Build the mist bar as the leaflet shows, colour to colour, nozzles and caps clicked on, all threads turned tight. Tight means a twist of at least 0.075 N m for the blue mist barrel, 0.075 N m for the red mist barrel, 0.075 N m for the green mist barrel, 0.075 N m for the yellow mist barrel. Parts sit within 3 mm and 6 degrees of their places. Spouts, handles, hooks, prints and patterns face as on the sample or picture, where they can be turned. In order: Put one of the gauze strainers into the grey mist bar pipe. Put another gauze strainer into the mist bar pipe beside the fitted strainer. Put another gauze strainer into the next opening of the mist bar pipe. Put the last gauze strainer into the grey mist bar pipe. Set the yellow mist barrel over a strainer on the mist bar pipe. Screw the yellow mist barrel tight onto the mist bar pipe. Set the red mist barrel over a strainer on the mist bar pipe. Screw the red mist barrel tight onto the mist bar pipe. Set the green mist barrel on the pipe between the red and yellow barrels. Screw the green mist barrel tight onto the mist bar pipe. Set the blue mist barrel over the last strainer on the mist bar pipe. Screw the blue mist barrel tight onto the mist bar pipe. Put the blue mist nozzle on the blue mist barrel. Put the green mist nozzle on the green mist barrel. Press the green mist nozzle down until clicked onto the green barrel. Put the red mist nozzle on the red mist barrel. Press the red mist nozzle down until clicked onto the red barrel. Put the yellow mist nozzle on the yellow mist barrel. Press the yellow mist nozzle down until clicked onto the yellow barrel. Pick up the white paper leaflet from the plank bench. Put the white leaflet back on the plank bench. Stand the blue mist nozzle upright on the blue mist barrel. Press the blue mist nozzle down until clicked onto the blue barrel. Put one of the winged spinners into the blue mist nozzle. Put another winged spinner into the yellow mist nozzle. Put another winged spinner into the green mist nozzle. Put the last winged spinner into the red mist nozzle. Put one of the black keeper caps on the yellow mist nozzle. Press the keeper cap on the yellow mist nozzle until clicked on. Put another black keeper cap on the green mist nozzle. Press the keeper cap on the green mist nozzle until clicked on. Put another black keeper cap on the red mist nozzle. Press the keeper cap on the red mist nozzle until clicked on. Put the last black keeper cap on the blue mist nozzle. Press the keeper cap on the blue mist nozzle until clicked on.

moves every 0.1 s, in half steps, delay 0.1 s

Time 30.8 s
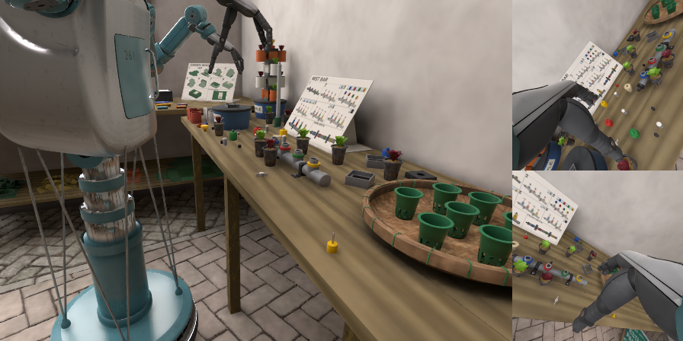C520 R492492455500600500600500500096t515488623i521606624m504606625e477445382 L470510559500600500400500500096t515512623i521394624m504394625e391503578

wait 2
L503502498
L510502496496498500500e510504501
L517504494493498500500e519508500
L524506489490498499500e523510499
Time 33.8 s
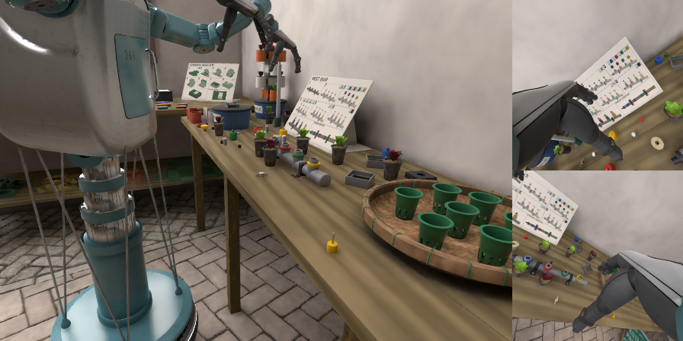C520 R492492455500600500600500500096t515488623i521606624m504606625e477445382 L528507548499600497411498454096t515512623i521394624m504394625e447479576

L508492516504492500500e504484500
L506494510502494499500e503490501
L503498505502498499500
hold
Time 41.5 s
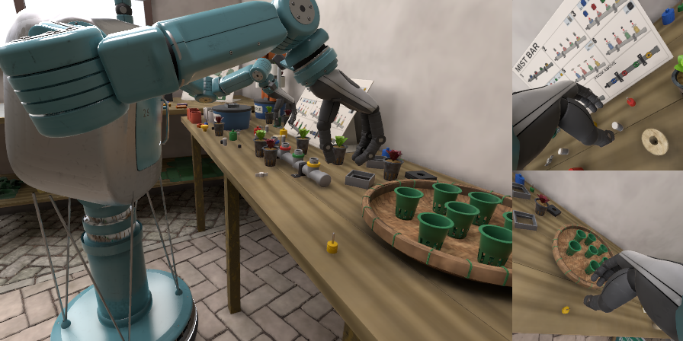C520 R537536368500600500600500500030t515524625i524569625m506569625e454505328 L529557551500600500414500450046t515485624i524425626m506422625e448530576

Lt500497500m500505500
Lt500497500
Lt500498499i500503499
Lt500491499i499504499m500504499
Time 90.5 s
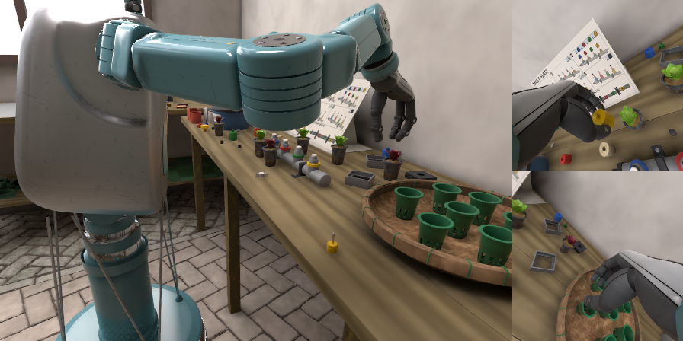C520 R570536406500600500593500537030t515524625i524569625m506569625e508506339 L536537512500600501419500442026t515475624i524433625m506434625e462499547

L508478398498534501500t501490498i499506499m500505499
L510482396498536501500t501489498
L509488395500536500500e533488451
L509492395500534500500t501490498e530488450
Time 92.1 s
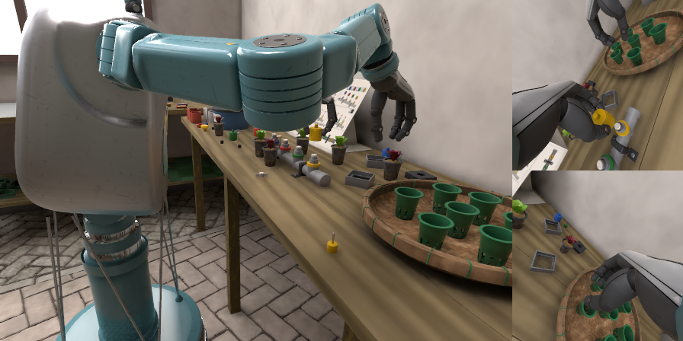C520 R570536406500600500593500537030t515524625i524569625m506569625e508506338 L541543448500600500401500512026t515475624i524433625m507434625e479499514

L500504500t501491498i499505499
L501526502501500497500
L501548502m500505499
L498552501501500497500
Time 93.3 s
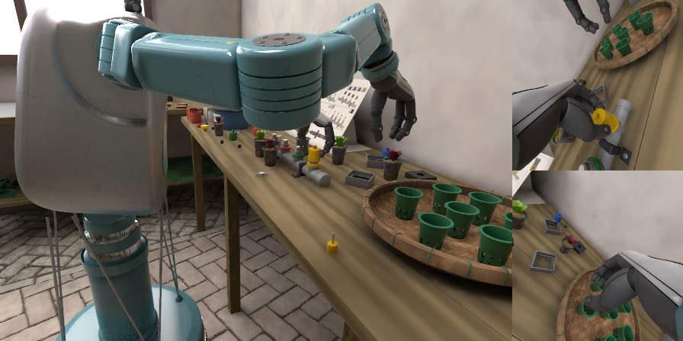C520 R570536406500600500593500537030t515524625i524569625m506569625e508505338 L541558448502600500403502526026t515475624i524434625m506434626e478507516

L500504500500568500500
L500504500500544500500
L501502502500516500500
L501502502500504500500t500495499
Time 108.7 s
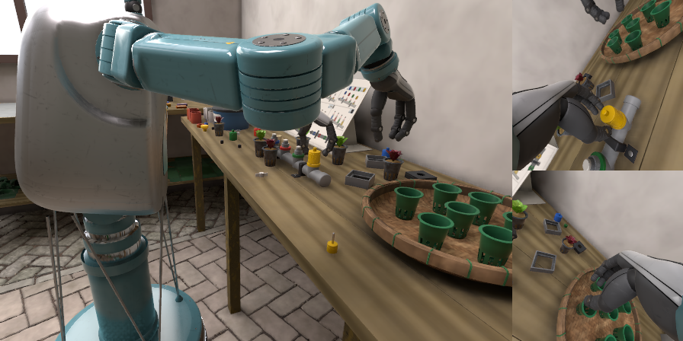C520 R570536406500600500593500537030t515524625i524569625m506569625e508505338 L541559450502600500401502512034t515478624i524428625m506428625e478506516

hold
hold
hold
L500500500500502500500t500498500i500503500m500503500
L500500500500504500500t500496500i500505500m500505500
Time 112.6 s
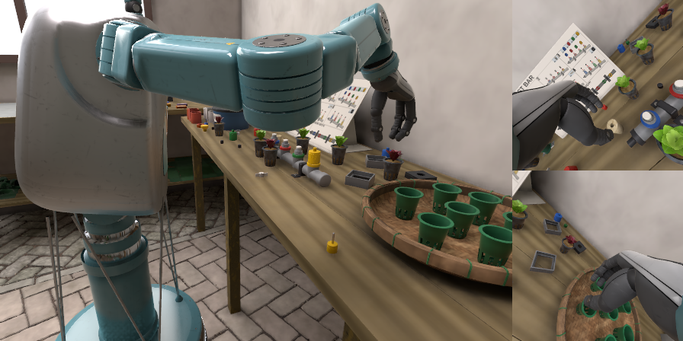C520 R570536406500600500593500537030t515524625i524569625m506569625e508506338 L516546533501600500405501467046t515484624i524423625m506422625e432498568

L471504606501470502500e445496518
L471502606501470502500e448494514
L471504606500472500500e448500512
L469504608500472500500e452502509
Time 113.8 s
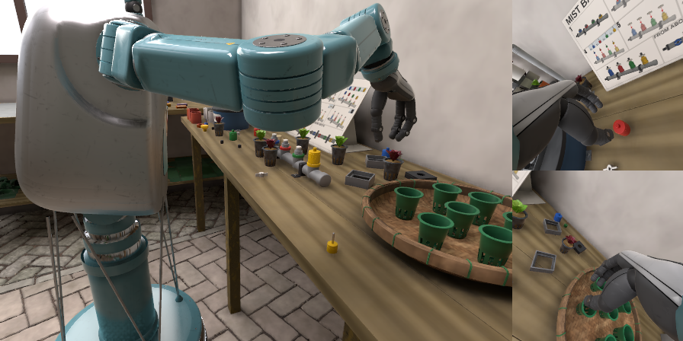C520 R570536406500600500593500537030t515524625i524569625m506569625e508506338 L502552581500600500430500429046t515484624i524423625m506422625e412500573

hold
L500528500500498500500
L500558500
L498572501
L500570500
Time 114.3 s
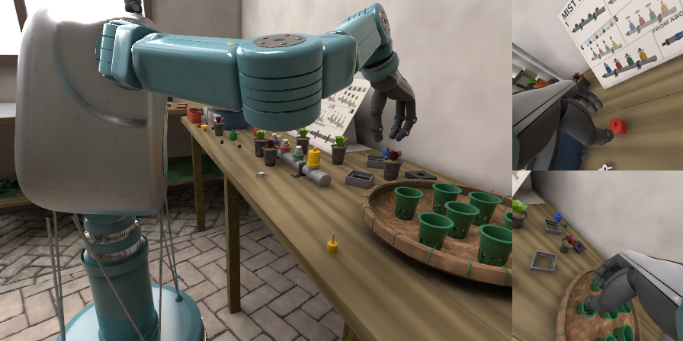C520 R570536406500600500593500537030t515524625i524569625m506569625e508506338 L502560581500600500430500428046t515484624i524423625m506422625e412503573

L500556500
L500540500
L500524500
L500514500
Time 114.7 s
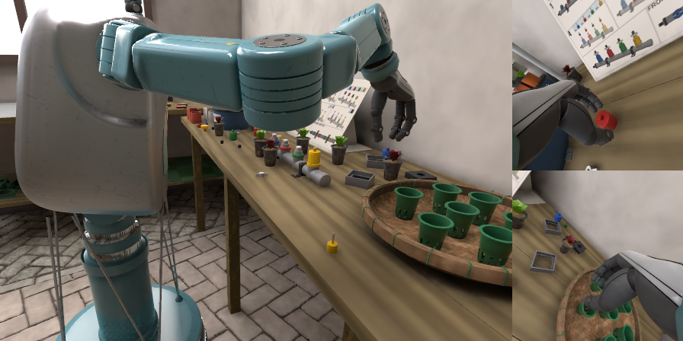C520 R570536406500600500593500537030t515524625i524569625m506569625e508506338 L502571581500600500430500428046t515484624i524423625m506422625e414506572

L500506500
hold
hold
Lt500497500i500502500m500502500
L500502500t500492500i500508500m500508500
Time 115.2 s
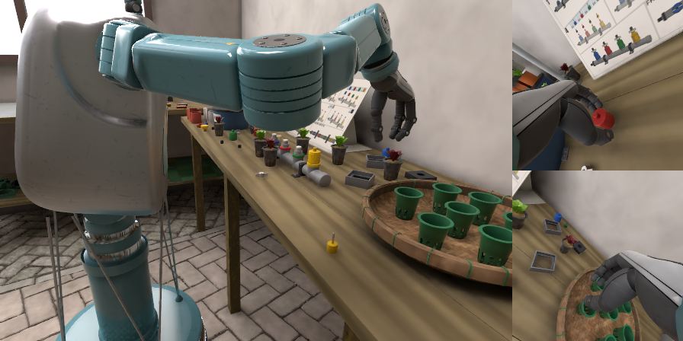C520 R570536406500600500593500537030t515524625i524569625m506569625e508506338 L502572581500600500430500428046t515484624i523423625m506423625e414507572

Lt500488500i500511500m500512500
Lt500499500i500499500m501500500
Lt500495499i500502500m500502499
Lt501489498i500505499m500505498
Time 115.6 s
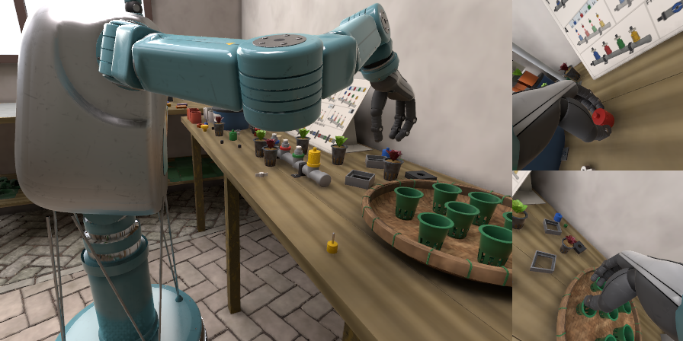C520 R570536406500600500593500537030t515524625i524569625m506569625e508506338 L502573581500600500430500428033t515476624i524429625m507429625e414507572

Lt501484497i499509499m500508498
L500496500i499507498
L500482500i499508498m500507498
L501466494500502500500t501487496i499509498e498484501
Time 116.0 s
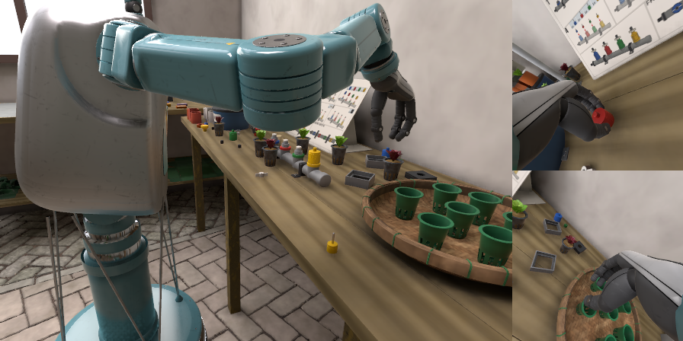C520 R570536406500600500593500537030t515524625i524569625m506569625e508506338 L502571581500600500430500428026t515472624i524431625m507432624e413506572

L506450475500508500500t500491498i500506499m499504499e498478501
L512440452500516500500e503478501
L517438430501520502500
L522442415501520502500t501491498m500504499
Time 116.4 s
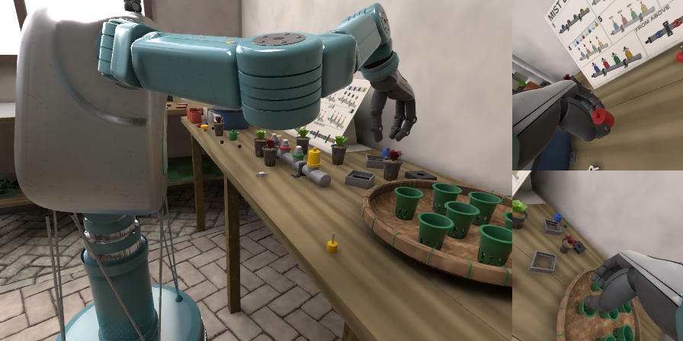C520 R570536406500600500593500537030t515524625i524569625m506569625e507505338 L504561574500600500425500434026t515473624i524432625m506432625e413503573

L523448410500518500500
L524452407500518500500
L524456404498520501500e542482492
L524458404498520501500e547478489
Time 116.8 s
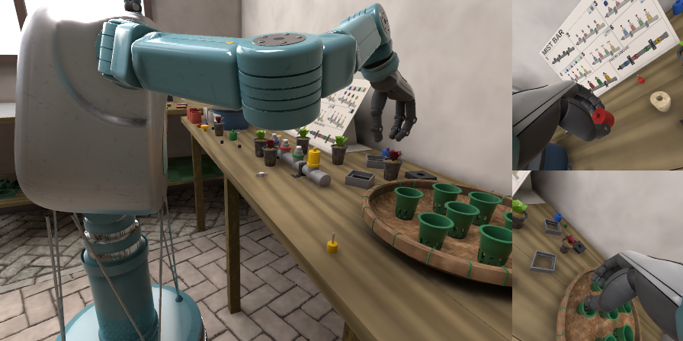C520 R570536406500600500593500537030t515524625i524569625m506569625e507505338 L509549552500600501415500447026t515473624i524432625m506432625e422499571

L524462404500520500500e554482485
L525466401500520500500e559484481
L526472398500518500500e562486477
L526474398498518501500e566486470
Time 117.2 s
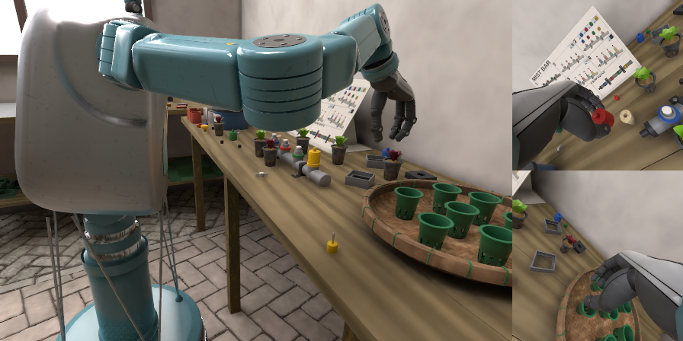C520 R570536406500600500593500537030t515524625i524569625m506569625e508506339 L514542533500600501409500459026t515473624i524432625m506432625e431496568

L526478398498520501500e567486464
L527486397500520500500e567488460
L526494396499518498500e566492455
L526498396499518498500
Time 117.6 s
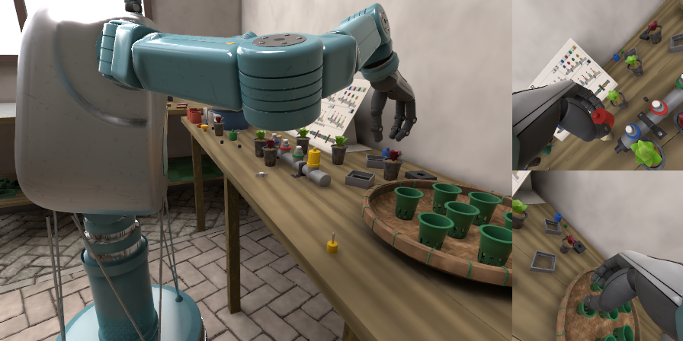C520 R570536406500600500593500537030t515524625i524569625m506569625e508505338 L520538508500600501404500474026t515473624i524432625m506432625e450492558

L527510397500520500500
L524520404500520500500
L515526441
L504526481
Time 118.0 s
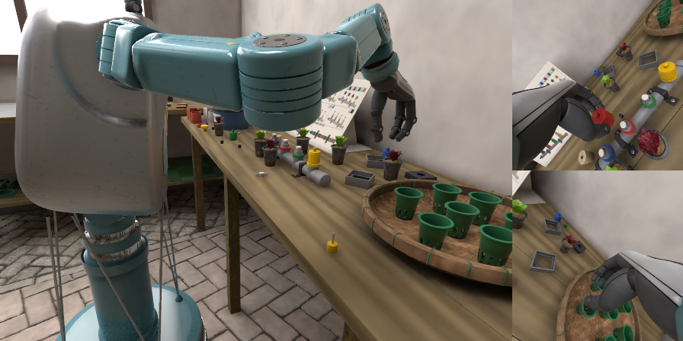C520 R570536406500600500593500536030t515524625i524569625m506569625e508505338 L525541489500600501401500486026t515473624i524432625m506432625e461495548

L500516500t502490498i498506499
L498506501
hold
hold
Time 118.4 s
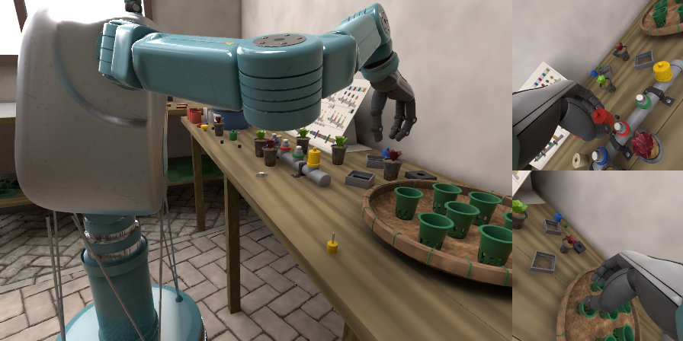C520 R570536406500600500593500537030t515524625i524569625m506569625e508505338 L525544489500600501401500486026t516473624i523431626m506432625e461496548

hold
hold
L498526501497500499500e496508505
L497550502494500499500
L497554502
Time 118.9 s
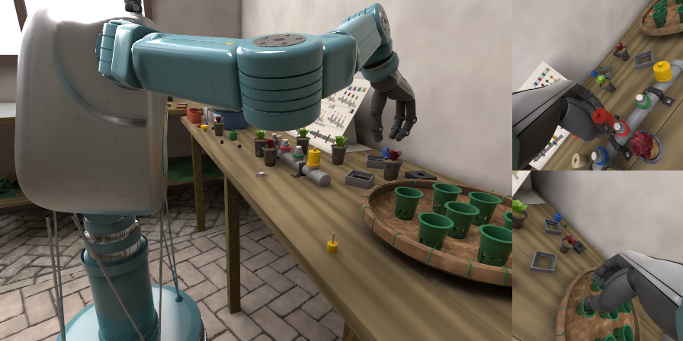C520 R570536406500600500593500537030t515524625i524569625m506569625e508505338 L525547489500600499401500486026t516473624i523431626m506432625e461498549

L498544501
L500534500t500490497
L500526500
L500520500
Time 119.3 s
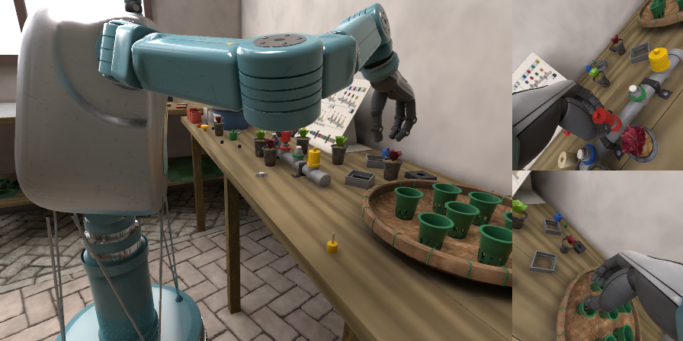C520 R570536406500600500593500537030t515524625i524569625m506569625e508505338 L524555489500600498401500485026t516473624i523431626m506432625e460502549

L500516500500506500500
L500510500500528500500
L498508501500552500500e476494525
L498508501500566500500t500488497i500507498m500505499
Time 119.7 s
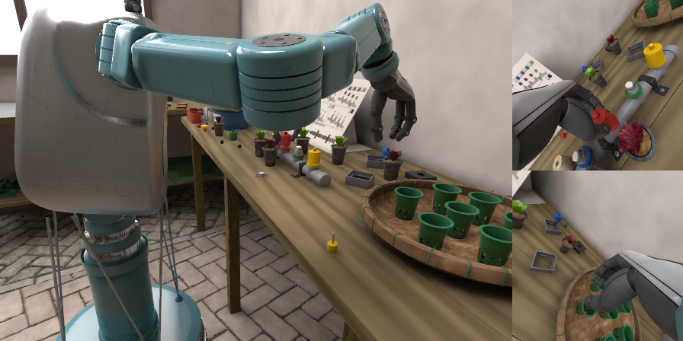C520 R570536406500600500593500537030t515524625i524569625m506569625e508505338 L524558489501600498400501499026t515473624i523432625m506432625e457503552

L498506501500568500500t500487497i500508498
L498506501500544500500t501486497m500506499
L500506500500518500500m500506498
hold
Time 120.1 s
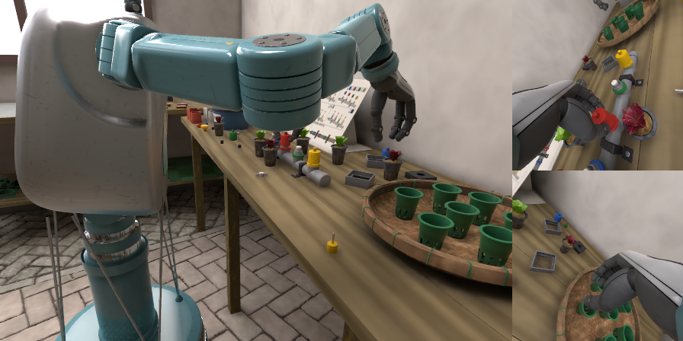C520 R570536406500600500593500537030t515524625i524569625m506569625e508505338 L524558489501600498407501536025t515473624i524432625m506432625e454502555

hold
L500500500500500500500
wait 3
Lt501488497i499506499m500505499
L500504500t500495499i500503500m500502500
L498506501t500501500i500499500m500499500
Lt500501500
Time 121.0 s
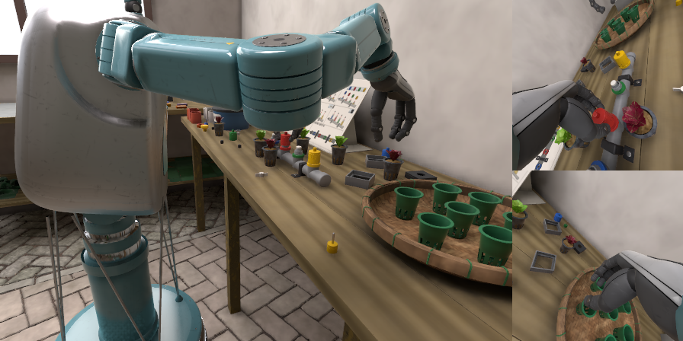C520 R570536406500600500593500537030t515524625i524569625m506569625e508505338 L525558489501600498407502537026t515473624i524432626m506432625e454502555

L498506501499500503500t500502500i500498500m500498500
Lt500502500i500498500m500498500
Lt500505500i500496500m500496500
Lt500506500i500496500m500495500
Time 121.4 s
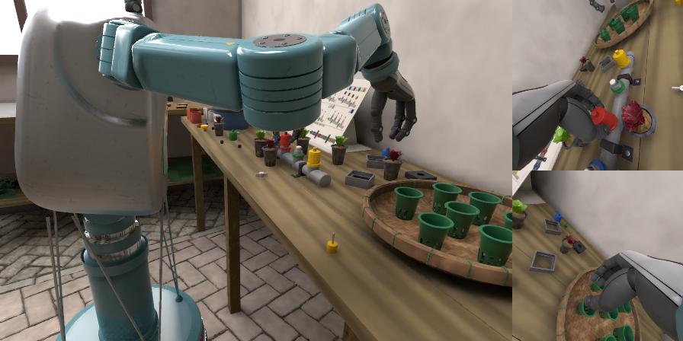C520 R570536406500600500593500537030t515524625i524569625m506569625e508505338 L524559489500600498407501537031t515475624i524429626m506429625e454503555

Lm500497500
hold
hold
L503496498
L505494497
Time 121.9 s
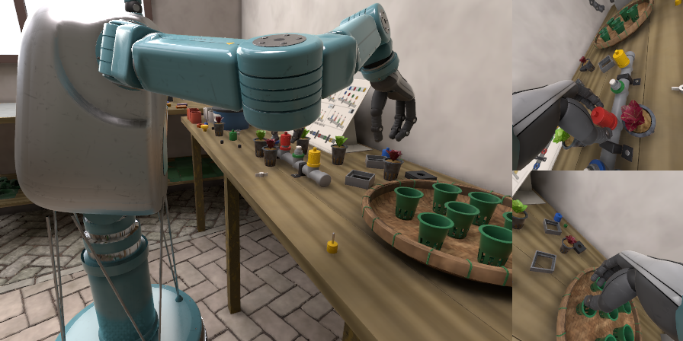C520 R570536406500600500593500537030t515524625i524569625m506569625e508505338 L524559489500600498407501537040t515481624i524425626m506425625e454503555

L508490497
L511490498
L524494511500492500500
L540498526500482500500
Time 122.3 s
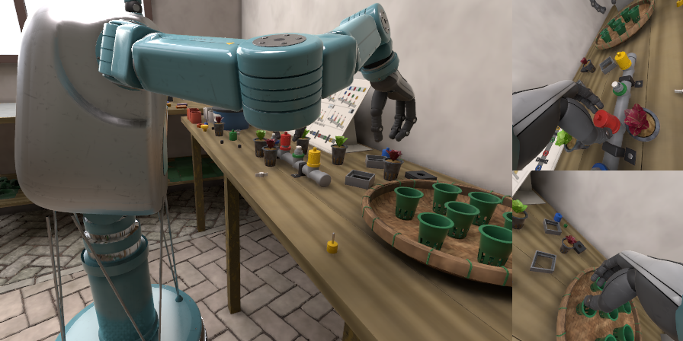C520 R570536406500600500593500537030t515524625i524569625m506569625e508505338 L526557489500600498407501538040t515481624i524425626m506425625e455502554

L549500514500478500500
L549500488500476500500t501498500
L531500466500476500500t502498500
L504502455500476500500
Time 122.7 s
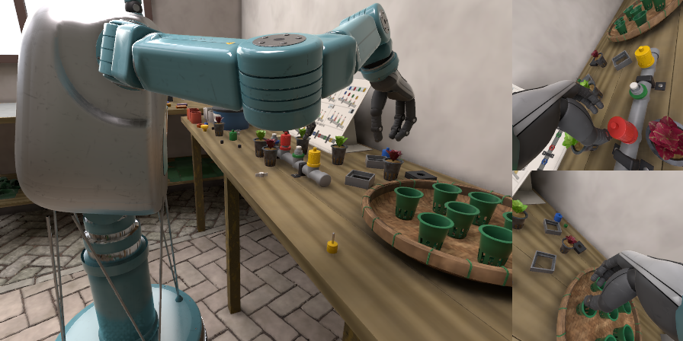C520 R570536406500600500593500537030t515524625i524569625m506569625e508505339 L535557491500600498403500523042t513482624i524425626m506425625e460502549

L473502458500476500500t505501501e515496483
L450504477500476500500e500494500
L449506513500476500500t502507501
L460504542500476500500t499506501
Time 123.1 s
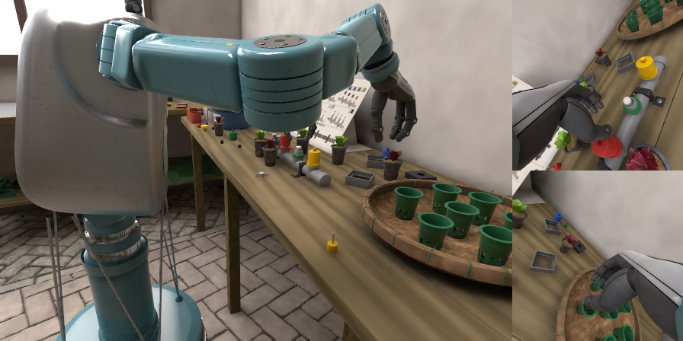C520 R570536406500600500593500537030t515524625i524569625m506569625e508505338 L530557484500600498400500504038t518478624i524425626m506425625e462502547

L487504554501478502500
L515502554501478502500t496501500
L539502532500484500500t496499500
L554502503t498497499
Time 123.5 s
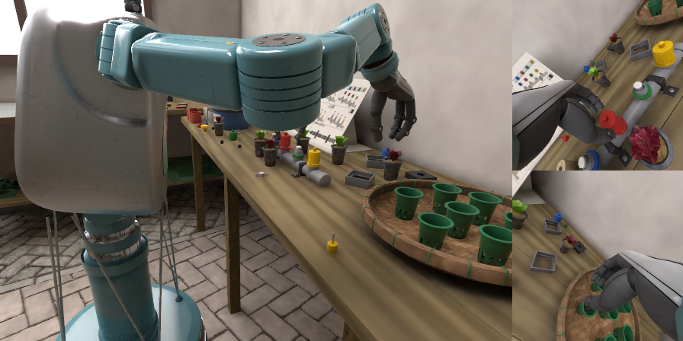C520 R570536406500600500593500537030t515524625i524569625m506569625e508505338 L530558495500600498401500487045t516486625i524425626m506425625e460503549

L542500469t500496499
L518500446t503496500e534496460
L482500445t505499500
L452502462t506504501
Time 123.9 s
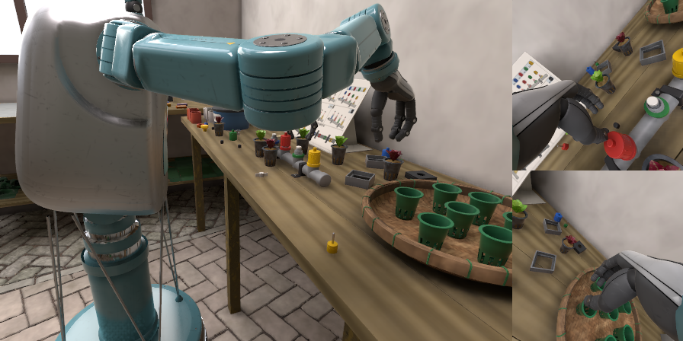C520 R571536406500600500593500537030t515524625i524569625m506569625e508505339 L537558490500600498401500486036t511477623i524425626m506425625e465503544

L445504499t502508501
L454504532t499508501
L483504548501500502500t496505500
L516504551t495501500
